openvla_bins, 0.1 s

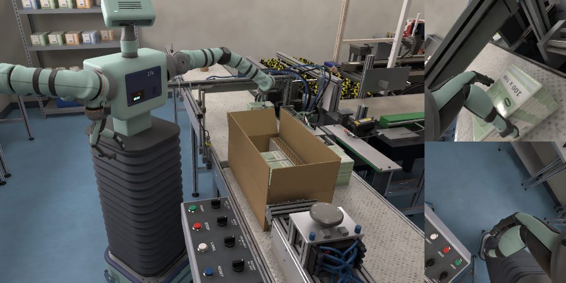R -280 29 920, 61 59 53, -73 68 9, 24, tips 12 21 104, 18 58 105, 3 58 105. L 291 -221 1893, -1 87 50, 21 49 -85, 81, tips 13 16 100, 17 -93 103, 3 -96 102. Base. Camera 780, 0 -89 -46

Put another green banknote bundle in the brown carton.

128 128 128 128 128 128 77 128 128 128 128 128 128 128 128 128 128 128 128 128 128 128 255 128 126 129 128 132 130 128 130 129 128 128 128
